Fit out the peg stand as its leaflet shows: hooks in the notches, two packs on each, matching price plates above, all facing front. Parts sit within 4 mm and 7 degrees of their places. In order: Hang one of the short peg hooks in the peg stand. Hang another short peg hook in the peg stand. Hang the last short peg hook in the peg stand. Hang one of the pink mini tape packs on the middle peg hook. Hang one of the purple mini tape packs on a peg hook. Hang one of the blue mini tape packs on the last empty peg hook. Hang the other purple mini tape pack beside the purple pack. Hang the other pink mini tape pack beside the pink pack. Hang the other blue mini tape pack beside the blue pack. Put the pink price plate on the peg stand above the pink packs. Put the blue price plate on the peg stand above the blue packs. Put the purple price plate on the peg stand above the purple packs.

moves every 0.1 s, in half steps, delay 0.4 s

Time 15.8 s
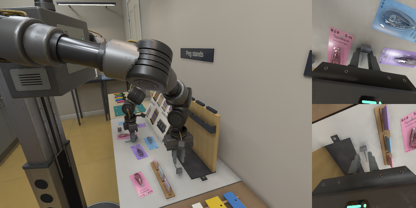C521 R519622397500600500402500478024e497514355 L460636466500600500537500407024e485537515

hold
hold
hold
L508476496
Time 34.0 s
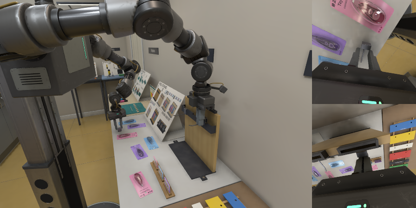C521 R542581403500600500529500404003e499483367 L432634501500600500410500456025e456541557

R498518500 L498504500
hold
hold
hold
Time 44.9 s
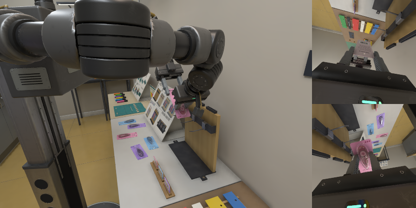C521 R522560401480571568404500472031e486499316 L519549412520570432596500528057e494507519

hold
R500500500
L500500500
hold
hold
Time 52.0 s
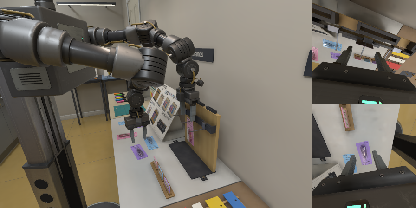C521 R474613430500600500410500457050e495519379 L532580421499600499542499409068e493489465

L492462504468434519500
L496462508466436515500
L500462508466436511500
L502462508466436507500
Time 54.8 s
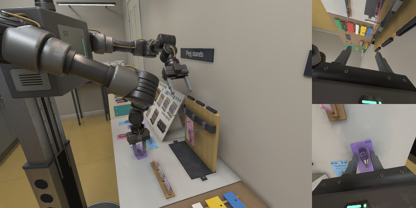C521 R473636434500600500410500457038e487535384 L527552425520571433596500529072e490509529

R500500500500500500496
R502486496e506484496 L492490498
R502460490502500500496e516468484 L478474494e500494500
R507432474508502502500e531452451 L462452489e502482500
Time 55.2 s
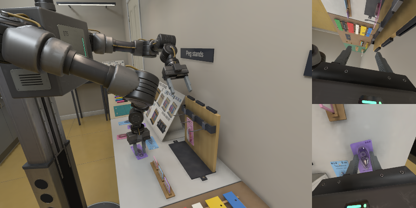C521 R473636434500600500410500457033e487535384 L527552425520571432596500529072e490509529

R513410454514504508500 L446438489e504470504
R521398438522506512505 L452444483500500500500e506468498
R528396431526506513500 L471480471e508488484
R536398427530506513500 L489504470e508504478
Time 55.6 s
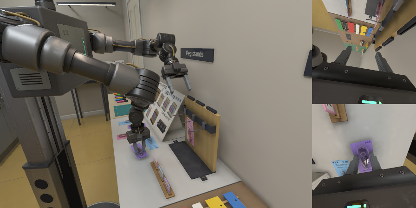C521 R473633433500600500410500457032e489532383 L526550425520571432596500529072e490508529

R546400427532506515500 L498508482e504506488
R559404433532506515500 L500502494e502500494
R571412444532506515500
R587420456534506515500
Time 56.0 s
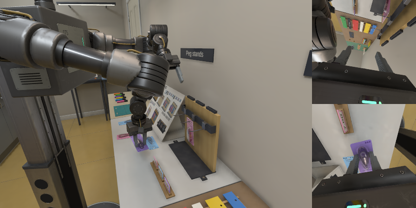C521 R477614423495599513408501460032e495520360 L517541422521571432596500529072e492503527

R605428466534506513500
R613430476532506511500
R612426484532508511500
R598414486530508511500
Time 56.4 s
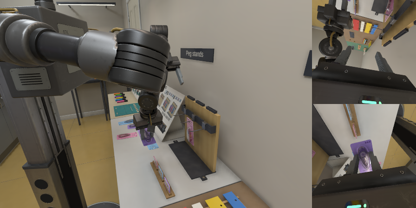C521 R488595409487593534407500464032e491508329 L517542419520571432596500529072e492504525

R578402486526506509500
R554404489520504506500
R532422495514502504500e496466496
R514452500508502502500e498476496
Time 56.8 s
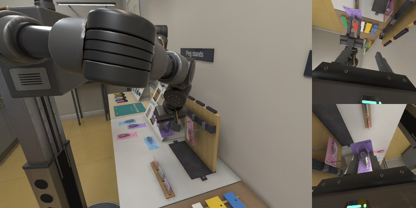C521 R509580403482582554405500468032e487503318 L517542419520571432596500529072e492504525

R506478502
hold
hold
hold
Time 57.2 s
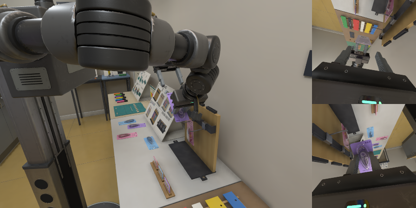C521 R521563401480572566404500471032e486496316 L516542419520571432596500529072e492504525

hold
L504514486498500500495
L509528470
L511538462500500500496
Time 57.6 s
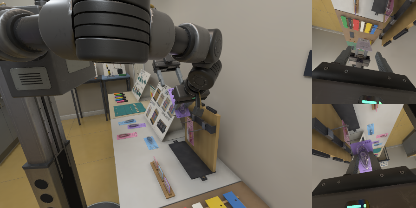C521 R522560401480571567404500472032e486495316 L517542419520571432596500529072e492504525

L511530466500500500496
R500500498502500500500 L504520480500500500496
L500506494500500500496
L498500502500500500496
L500498502500500500496
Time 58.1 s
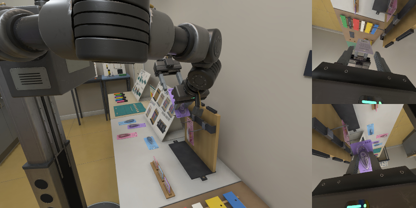C521 R522560401480571567404500472032e486495316 L518546415520570432596500529064e493507521

L500500500500500500496
hold
L500500498500500500496
R500500500
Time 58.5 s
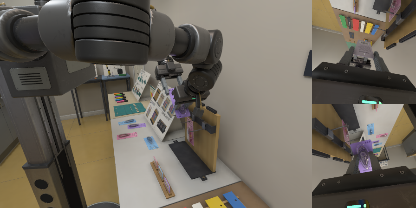C521 R522560401480571568404500472032e486495315 L519549412520571432596500528057e494509519

R500500502500500500519 L500498500500500500505
hold
hold
R500500500 L500500500
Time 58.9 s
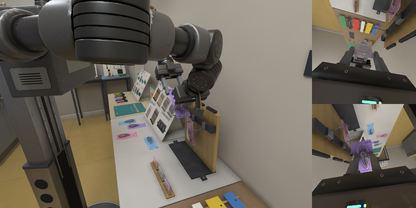C521 R522560401480571568404500472032e486495315 L519549412520571432596501528057e494509519

hold
hold
hold
hold
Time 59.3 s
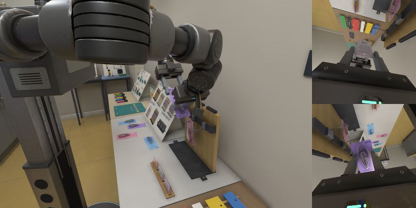C521 R522560401480571568404500472048e486495316 L519549412520571432596500529056e494509519

R500496498
R504480482
R507460466500500500522 L498500502500502500500
R505430454 L492500514504512500500
R499412454 L485502526510524502500
R495416466 L481512542518540502500
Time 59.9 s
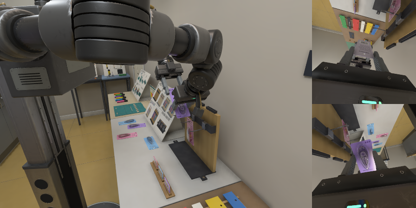C521 R522560401480571568404500472051e486495316 L519549412520571432596501528056e494509519

R492438478 L479524550524552503500
R496468490 L479536554528562501500
L483540548530566497500
L485544542530568493500e515442450
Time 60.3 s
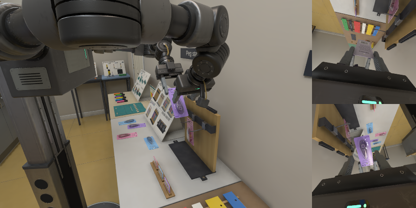C521 R523548393480571568404500472069e483488311 L518549415514573433598500521056e493507520

L487546538530566491500e515432440
L491546536528566487500e513440436
L495548534526568483500e510454430
L497552532524566481500e505462430
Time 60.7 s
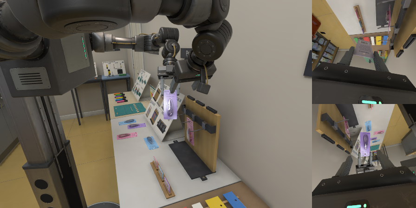C521 R522539390480571568404500472073e481483309 L514555425490584446598499481056e495500517

L501554530522566478500e503464436
L505556526519566474500e501474448
L507558524515564474500
L510556518510550478500
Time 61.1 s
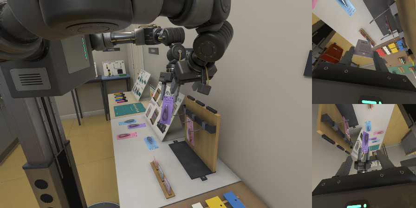C521 R522540390480571568404500472073e481484309 L512565432478593471579499439056e498489505

L512550514506534486500e500526480
L512542508504516492500e504528492
L508534504
L506526502500500498500
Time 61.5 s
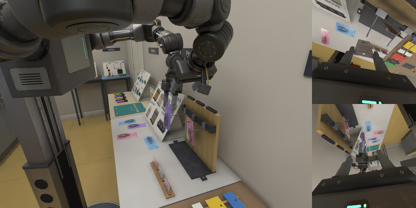C521 R522540390480571568404500472073e481483309 L513576437486599493544500410056e498484494

L502522502
L500514500
L500506500
hold
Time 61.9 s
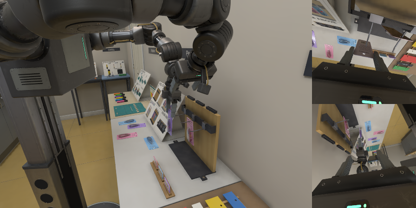C521 R522539390480571568404500472073e481483309 L515585439491600498529500404056e498489491

hold
hold
L506500500500500502500
L512500500
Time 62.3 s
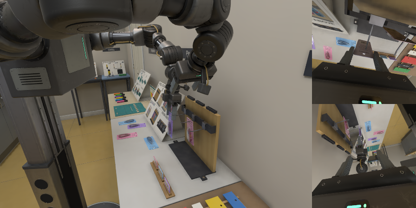C521 R522540390480571568404500472073e481483309 L515588439492600498529500404056e498491491

L514502500500500504500
L514502502500500502500
L516502504500500498500
L518502506500500496500
L522504506502500492500
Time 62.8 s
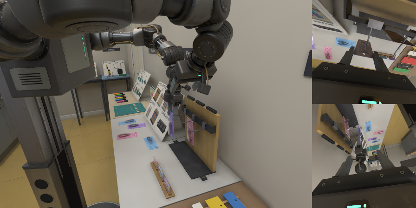C521 R522540390480571568404500472073e481483309 L517588439491600497529500404056e498491490

L526506509504500488500
L532504511504500486500
L536502513504500486500
L536500513504500488500
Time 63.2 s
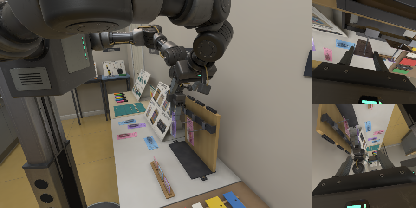C521 R522540390480571568404500472073e481483309 L520589440491600498529500404056e498492489

L530500511504500490500
L518500506
hold
L500500500
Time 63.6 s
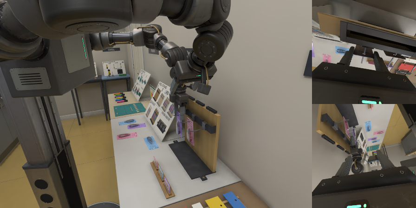C521 R522540390480571568404500472073e481483309 L527590442500600501529500404056e498491488

hold
hold
L500500500500500500511
hold
hold
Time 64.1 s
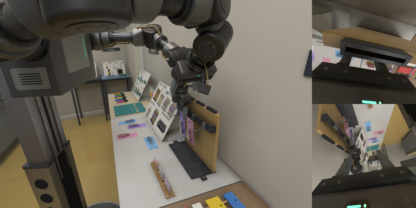C521 R522540390480571568404500472073e481483309 L530590443504600502529501404057e498491487

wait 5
L494486502
L486462502
L464444511498512500482
L433442527498532500500
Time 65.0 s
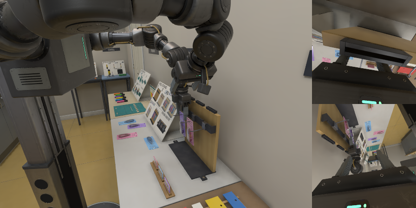C521 R522540390480571568404500472073e481483309 L530590443504600502529501404068e498491487

L411464540500554502500
L403494544500568502500
L407528538500576504500e495492544
L419548528500578504500e497510526
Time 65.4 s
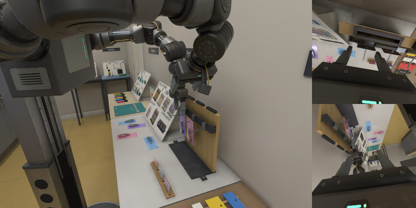C521 R522540390480570568404500472073e481483309 L526582444504600501524500403067e498487491

Re498490500 L430562522502578504500
L438570519502578504500
L442578517500578502500
L446584517500576502500
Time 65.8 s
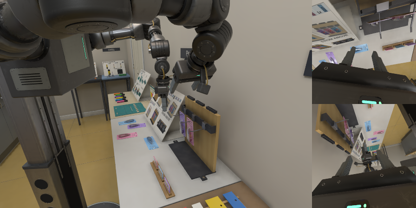C521 R522539391480571568404500472073e481483309 L507583453504600499478500402050e497481503

L450588517502574502500e500580506
L458592513502572502500e496588506
L466588509500558502500e490592512
L480572506500536500500e488576510
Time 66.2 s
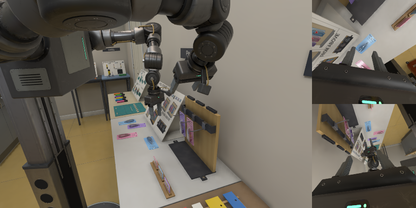C521 R522540390480571568404500472073e481482309 L495597456501600499431500428050e498488505

L488548504500518500500
L494522502
hold
L500500500
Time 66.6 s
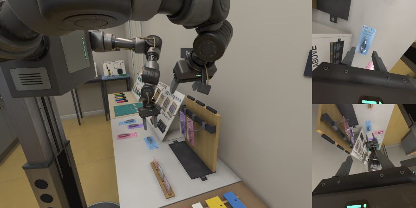C521 R522540390480571568404500472073e481482309 L487615459499600500407499465050e497504506

hold
hold
hold
L498524512e492526514
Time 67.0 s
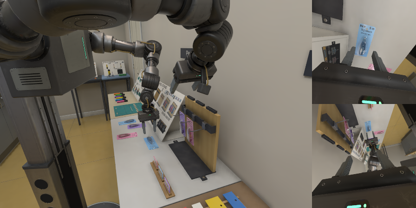C521 R522540390480571568404500472073e481482309 L486619459500600500405499469050e496511506

L493550524e481556530
L491568528e477568528
L496570522500500498496
L498556510
L500538504
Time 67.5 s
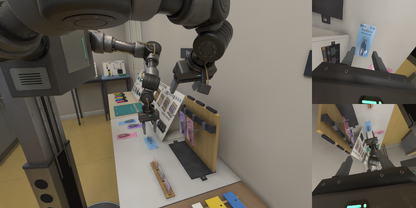C521 R522540390480571568404500472073e481482309 L486622460500600500405500469050e495512507

L500518498500500500496
hold
L498500500500500500496
L500500502
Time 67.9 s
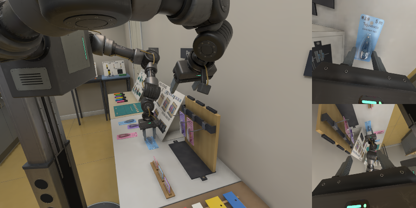C521 R522540391480571568404500472073e481482309 L485634464500600500405500469046e491524511

L500500502500500500496
hold
L500500498500500500496
hold
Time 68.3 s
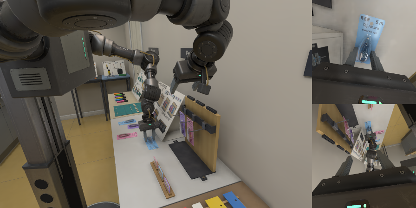C521 R522540390480571568404500472073e481482309 L485636464500600500405500469038e491526510

hold
R495498526 L502474498500500500496
R491498556 L506446494498500498496
R486498588 L516414484488500496505
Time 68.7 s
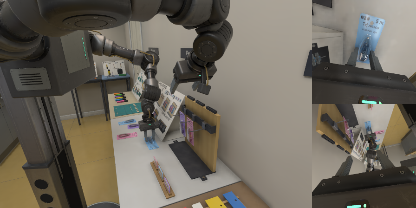C521 R522540390480571568404500472073e481482309 L485636464500600500405500469033e491526510

R484498602 L525396477478500494500
R484506590 L533382469470502491500
R487516562 L535382465466502489500
R491516528 L537380459462502489500e486436574
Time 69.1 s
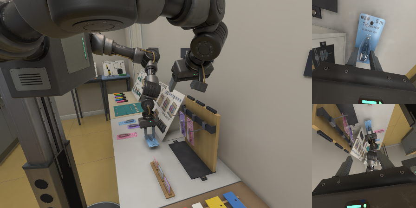C521 R521539397480571568404500472073e482483311 L486629463501600499405501469032e492523511

L539376455460502487500e480440576
L539374455458500487500e474446573
L537378455458500487500
L543382451458502489500
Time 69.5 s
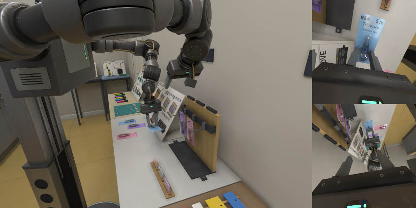C521 R519541413480571568404500472073e487486319 L492606457507597479405500470032e492509523

L549388445460502489500
L553396439464502489500
L551408437470500489500
L543438443480500494500
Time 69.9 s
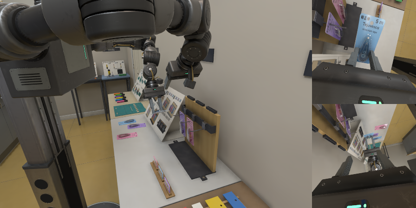C521 R518542413480571568404500472073e488487319 L500582447515587453404500470032e488498536

R500500498 L531472457490500498500e515492476
L517492474
L506498492498500498500
hold
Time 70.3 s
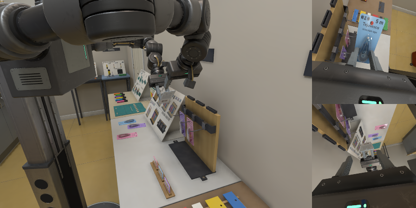C521 R518542413480571568404500472073e488487319 L510562436520573434404500471032e486495541

hold
hold
hold
hold
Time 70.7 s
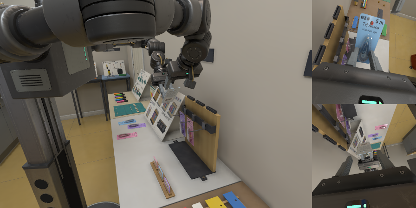C521 R519542413480571568404500472073e488487319 L513560431520571432404500472032e488494537

R496514516500500500496
R489528532500500498500
R487536538500500498496
R489530532
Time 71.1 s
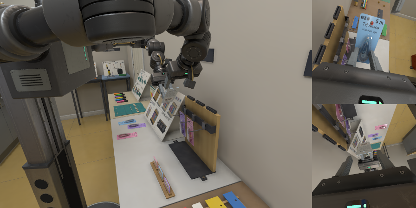C521 R518542413480571568404500472073e488487319 L513560431521570432404500471032e488494538

R494520520500500500496
hold
R500500500500500500496
hold
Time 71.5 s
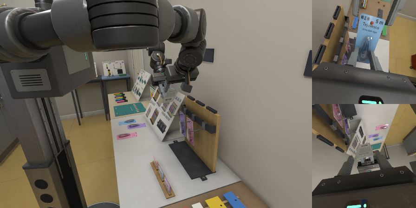C521 R517547418481571568404501472064e489490322 L513560431520571432404500471032e488494538

R500500500500500500496
hold
R500500500500500500496
L500500500500500500519
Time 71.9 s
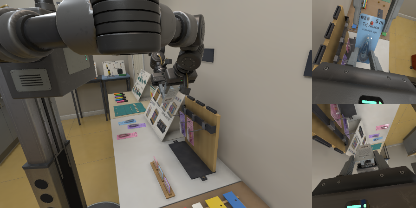C521 R516549420480571568404501472057e490492323 L513560431520571432404500471032e488494538

hold
R500498500500500500505
hold
hold
hold
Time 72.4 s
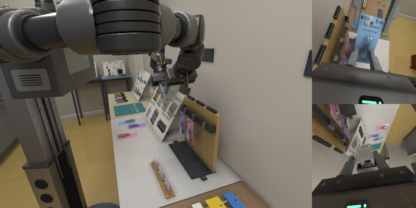C521 R516549420480571568404501471057e490492323 L513560431520571432404500471034e488494538

R498500500 L496492512
L487480532
R500502492498494498500 L477480562504492502500
R502502480492482498500 L466496593512478504500
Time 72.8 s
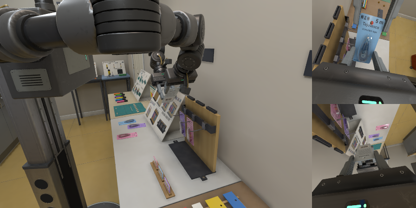C521 R516549420480571568404501471057e490492323 L513560431520571432404500471051e488494538

R505510466486468494500 L458526613518464508500
R507520458480452490500 L456550615522456510500e467488543
R509534452476442485500 L454570613524450515500e483494524
R513540452474436483500 L452576607524446519500e494496508
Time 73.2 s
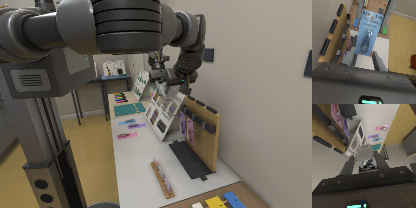C521 R516549419479571567405501469057e490492323 L510557439522572434405500468051e485492543

R513544454476432479500 L446580607524442523500e506498494
R513544460478432478500 L442578605523440525500
R511548464481432474500 L436578603521440526500
R513550470485432472500 L432578599519440526500
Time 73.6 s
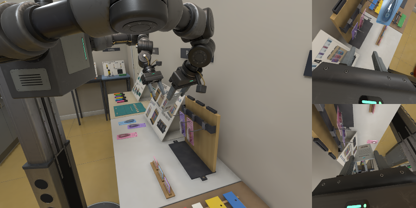C521 R518554410465581547421501439057e494482334 L501567462534582454420500441051e478489553

R515550476489432472500 L426580594515440528500
R514552480493432472500 L422580588513442530500
R516554482497434470500e504512512 L420580584509444530500e475560527
R516558486499436470500e504524494 L416580578505446530500e455566545
